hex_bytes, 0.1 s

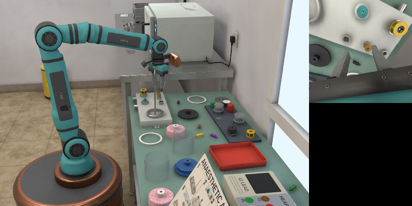R 12 718 1827, -1 100 1, -66 -1 75, 49. Base. Camera 849, 0 41 91, 100 1 0

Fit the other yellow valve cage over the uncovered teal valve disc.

7EF6997FA8047FF7738D3800800800
